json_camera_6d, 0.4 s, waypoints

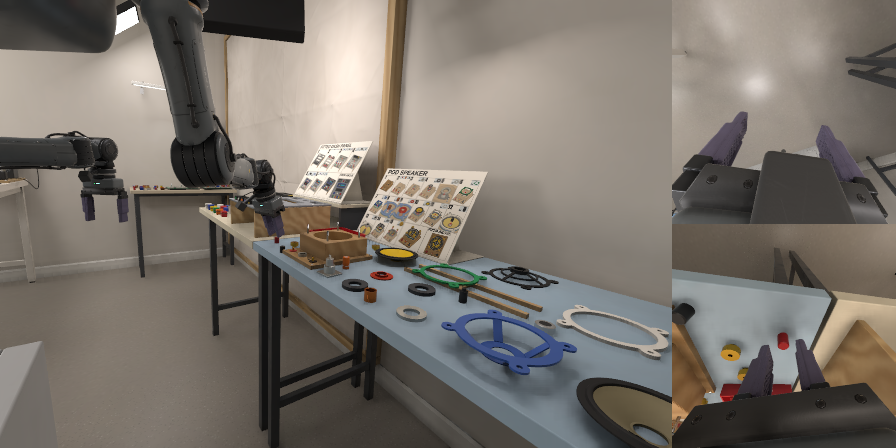R -201 25 1020, 17 88 44, -80 -14 59, 32. L -720 -20 958, -4 98 18, 100 4 0, 94. Camera 1055, 4 -98 -18
{"right": {"position": [-0.201, 0.025, 1.020], "rotation": [-0.580, 0.448, -0.680, -0.797, -0.140, 0.588], "gripper": 0.032}, "left": {"position": [-0.720, -0.020, 0.958], "rotation": [0.012, -0.178, 0.984, 0.999, 0.044, -0.004], "gripper": 0.094}}

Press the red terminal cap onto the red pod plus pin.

{"right": {"position": [-0.202, 0.045, 1.024], "rotation": [-0.580, 0.448, -0.680, -0.797, -0.140, 0.588], "gripper": 0.032}, "left": {"position": [-0.720, -0.020, 0.958], "rotation": [0.014, -0.178, 0.984, 0.999, 0.044, -0.006], "gripper": 0.094}}
